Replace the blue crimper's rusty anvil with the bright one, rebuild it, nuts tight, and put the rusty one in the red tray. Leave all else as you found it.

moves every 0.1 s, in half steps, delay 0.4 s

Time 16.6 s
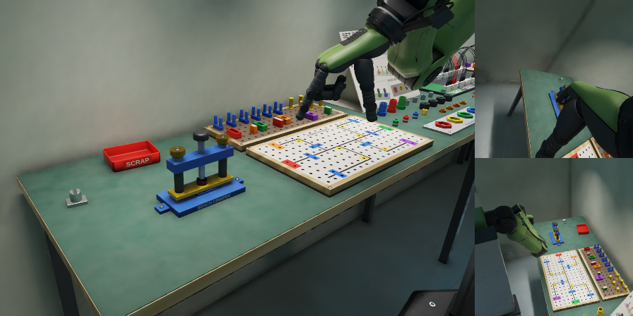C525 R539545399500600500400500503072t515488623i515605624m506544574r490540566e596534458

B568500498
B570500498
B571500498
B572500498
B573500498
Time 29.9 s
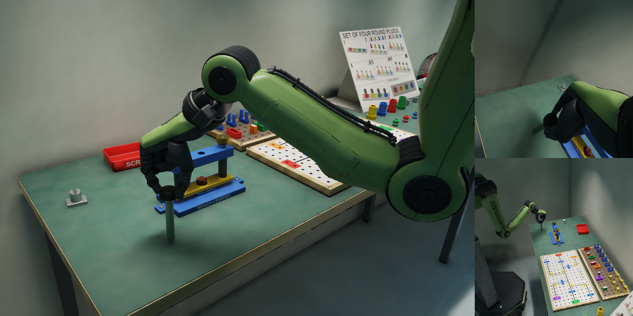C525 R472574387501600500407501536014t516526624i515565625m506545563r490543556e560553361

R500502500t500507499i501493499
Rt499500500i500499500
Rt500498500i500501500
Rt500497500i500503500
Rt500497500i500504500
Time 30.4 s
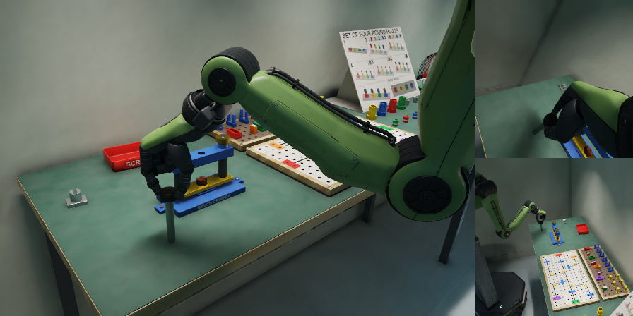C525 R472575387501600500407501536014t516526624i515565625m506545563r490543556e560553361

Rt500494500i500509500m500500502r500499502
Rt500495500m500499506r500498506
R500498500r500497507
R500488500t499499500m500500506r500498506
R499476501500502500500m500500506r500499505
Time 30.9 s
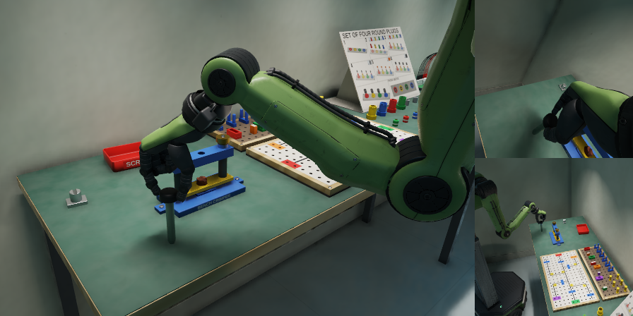C525 R472575387501600500407501536020t516522624i515569625m506545563r490543556e560553361

R499472510500506500500m500500505r500500503
R500472524500510500500
R500478543500516500500
R499484558500524500500m500500501r500500501
R500484572500530500500
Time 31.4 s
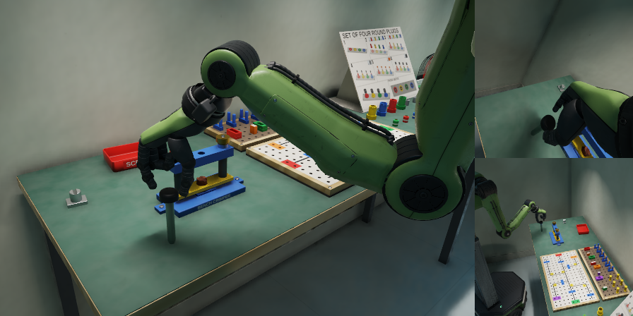C525 R472572387501600500407501537027t515518624i515576625m506544572r490540564e559553361

R499482579500532500500
R499482579501532501500
R500484572501528501500
R501490557501522501500
R501496541500516500500
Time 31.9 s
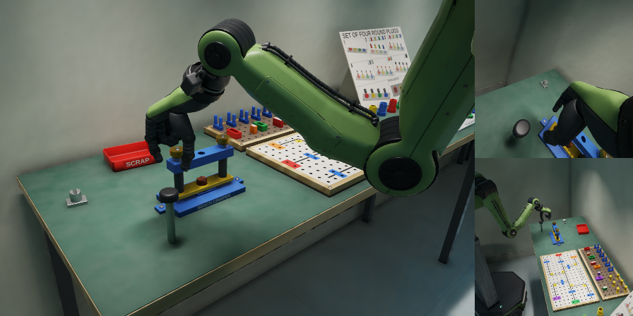C525 R472566402501600499417501555027t515518624i515576625m506544574r490540566e557551373

R502512525
R501526511
R502530504
R501522501501498501500
R500512500
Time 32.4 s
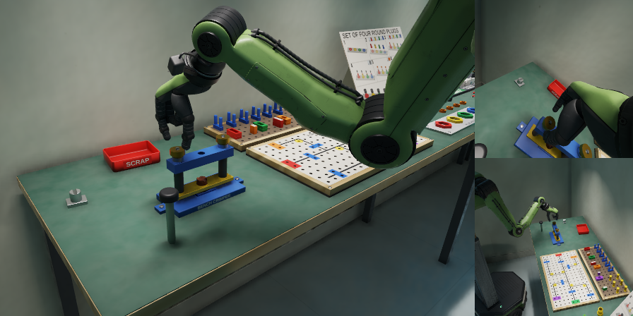C525 R472564417500600500430500572027t515518624i515576625m506544574r490540566e555547385

hold
hold
hold
hold
hold
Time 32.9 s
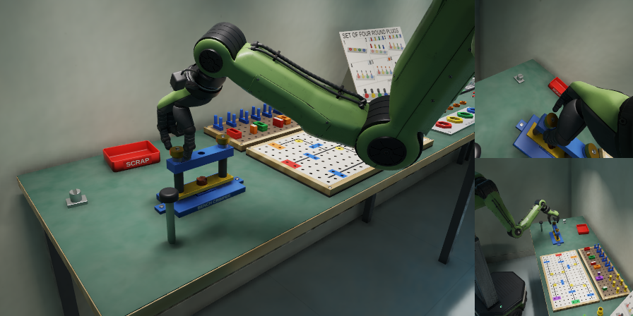C525 R472570418500600500430500571027t515518624i515576625m506544574r490540566e557547385

hold
R517500507500506500500t500503500i500496500
R530502511500512500500t501513498i502487498m500500498r500501498
R515502498500502500500t500505499i500494499m500500499r500500499
R492500482500490500500t500498500i500502500m500500501r500500501
R483500471500486500500i499505501r500500501
R485500465500486500500m500500501
R498498463500488500500
R515498465500490500500i501496500
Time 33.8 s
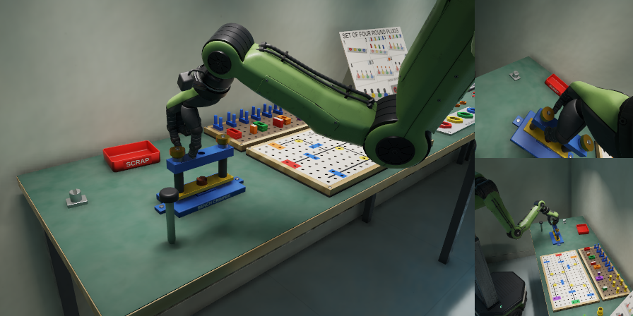C525 R475570419500600500432500574016t516526623i516570625m506544573r490541565e560547386

R543502469499496499500i501493499
R564502482499506499500i500491499
R554502524500520497500i499489499
R521500564500528500500i498495499
R477502562500520500500i499500500
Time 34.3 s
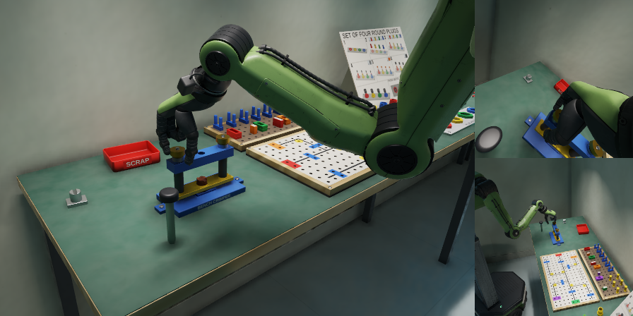C525 R474570411499600500424499566028t515519624i515580626m506544574r490540566e560549381

R451502537499504499500i499502500
R454498504500492500500
R469496481500486500500i500502500
R484498473500486500500
R490498469500486500500
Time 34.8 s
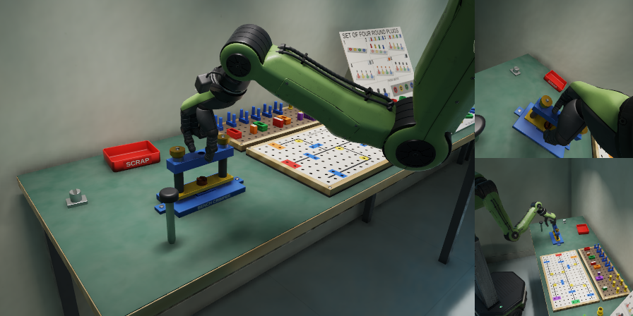C525 R481570418500600500435500576023t515519624i515571625m506543574r490540566e566547386

R501500466500488500500i501497500
R511500464500490500500i501495500
R509500468500490500500i501493500
R500500479500492500500i501492499
R482500503500498500500i500496500
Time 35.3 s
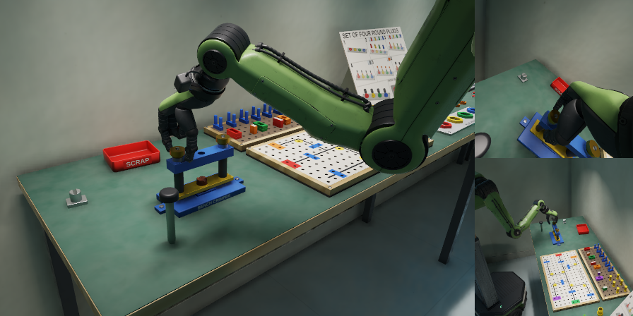C525 R473570415500600500427500568027t515519624i514578625m506543574r490540566e558548383

R472500529500506500500i499500500
R489502546500514500500i499502500
R509500550500520500500
R513500533500514500500
hold
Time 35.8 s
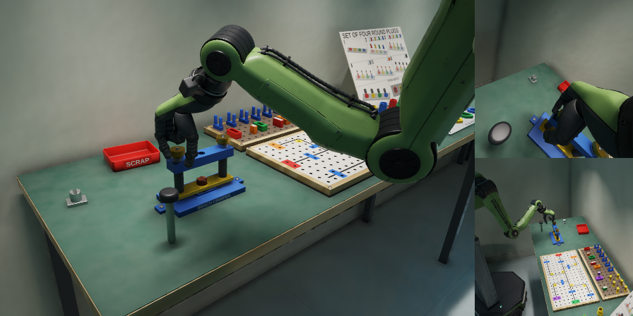C525 R472570409500600500422500563023t515519624i516572625m506543574r490540566e558549379

hold
hold
hold
hold
hold
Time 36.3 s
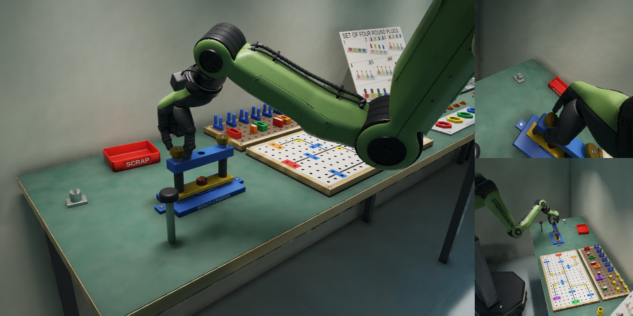C525 R472570418500600500430500571024t515519624i515574625m506543574r490540566e557547385

R516498506500506500500
R529498510500512500500
R518500497500504500500
R497500482500492500500
R484500473500486500500
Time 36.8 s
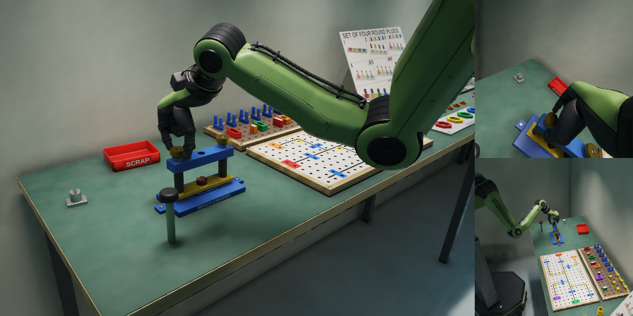C525 R472570418500600500430500571024t515519624i515574625m506543574r490540566e557547385

R481500467500484500500
R496500462500486500500
R519500461500490500500i502494500
R552500468500500500500i502491500
R572500489499510499500i501488499
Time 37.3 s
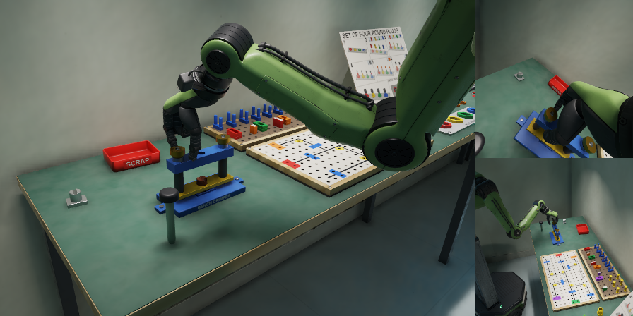C525 R474570417500600500429500571026t515519624i514577625m506543574r490540566e559548384

R545502534500522497500i498488499
R493502571500526500500i498497499
R458502551500510500500i499502500
R449500506500492500500i499504500
R462496477500484500500
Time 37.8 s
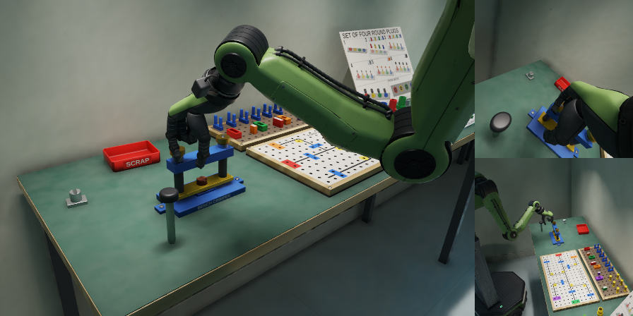C525 R481570409500600500426500568024t515519624i517573626m506543574r490540566e567549381

R478496467500484500500
R498498463500486500500
R519500461500488500500i501494500
R552500468500498500500i501491500
R573500487500510500500i501489500
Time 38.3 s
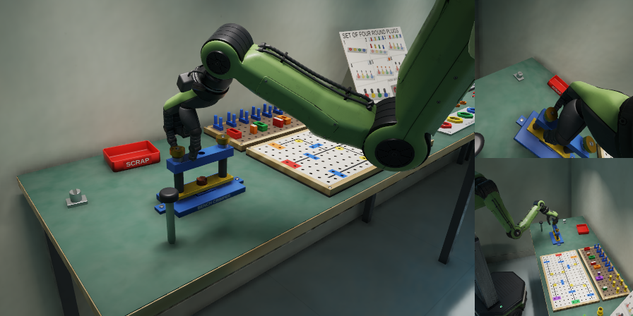C525 R474570417500600500430500571026t515519624i514577625m506543574r490540566e559548384

R547502534500522497500i498486499
R497502572499526499500i498494499
R459502549499510499500i499501500
R449500506500492500500i499504500
R462496477501484501500
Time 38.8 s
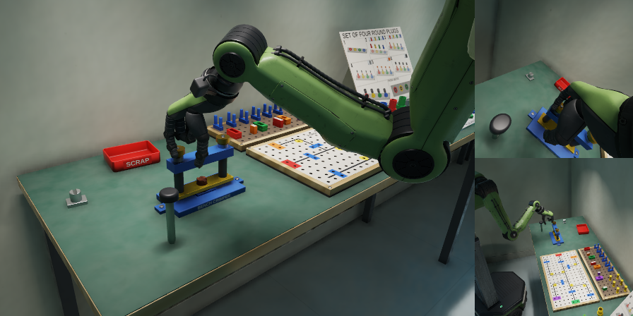C525 R480569408500600500426499567025t515519624i517575626m506543574r490540566e567549381

R477496466501482501500i501501500
R498500460500484500500i501497500
R519500461500490500500i501494500
R552500468500500500500i501492499
R573502487499510499500i500490499
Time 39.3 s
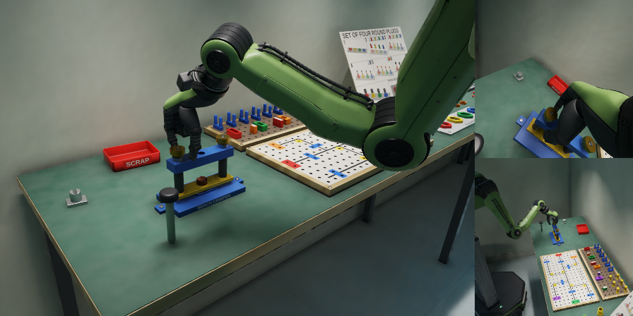C525 R474570417500600500430500571026t515519624i514577626m506543574r490540566e559548384

R547504534500520497500i498488498
R499500571500524500500i498496499
R461500551499510499500i499501500
R449500506499494499500i499503501
R460498476500484500500
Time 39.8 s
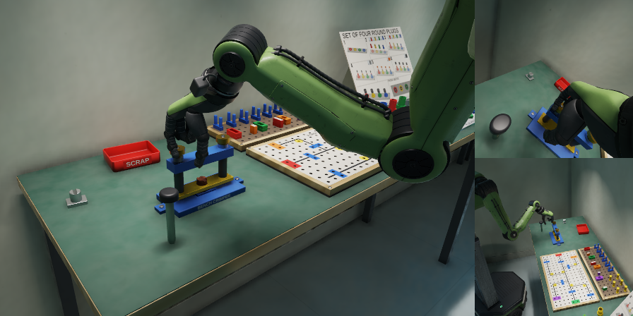C525 R480569408500600500426500568025t515519624i517574625m506543574r490540566e567549381

R478496467501482501500i501500500
R501498463501484501500
R520500462500490500500i502494499
R552500468500500500500i501491499
R573500487499510499500i500488499
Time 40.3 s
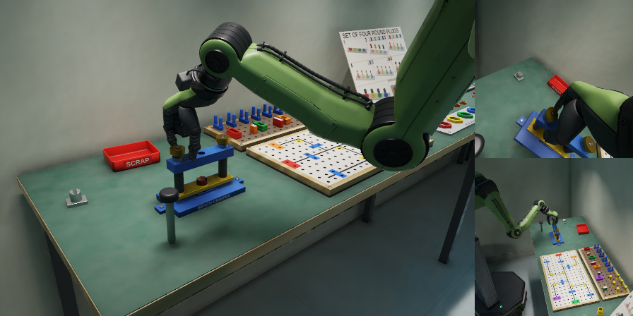C525 R474570416500600500430500571026t515519624i514577626m506543574r490540566e559548384

R546502533500520497500i498487499
R497502570500524500500i498495500
R462502549500510500500i499502500
R451500507500494500500i499504500
R462496477500484500500
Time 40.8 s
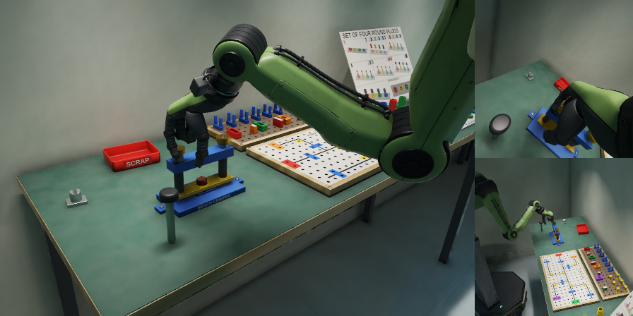C525 R480569409500600500427500568025t515519624i517574625m506543574r490540566e567549381

R477496466500482500500i501501500
R498498460500484500500i501497500
R519500461500490500500i501494500
R552500468500500500500i501492500
R573502487500510500500i500490499
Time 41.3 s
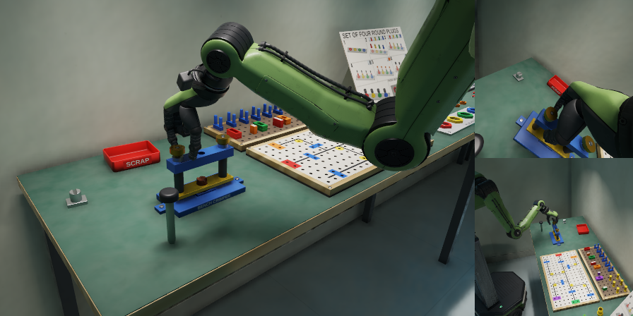C525 R474569417500600500430500571026t515519624i514577625m506543574r490540566e559548385

R547502534500520497500i498488499
R499502571499524499500i498495499
R461502551499510499500i499501500
R449500506500494500500i499503500
R462496477500484500500
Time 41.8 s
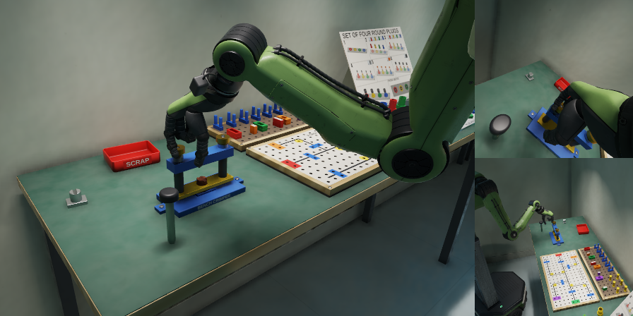C525 R480569408499600500426499568025t515519624i517574626m506543574r490540566e567549381

R479496466501482501500i501500500
R499498462501484501500
R519500461500490500500i502494500
R552500468499500499500i501492500
R573500487501510499500i500490499
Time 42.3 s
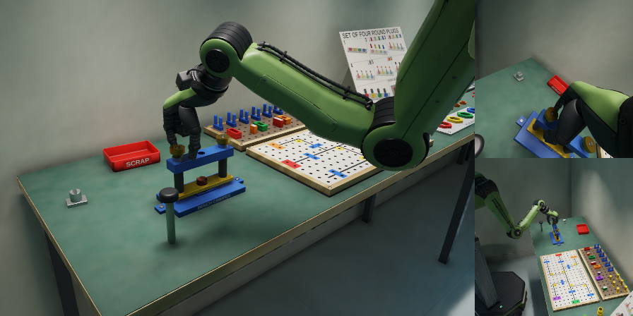C525 R474569416500600500430500571026t515519624i514577625m506543574r490540566e559548385

R546502533501520499500i498488499
R497502570500524500500i498495499
R461502551499510499500i499501500
R449500506499494499500i499504500
R462496477500484500500
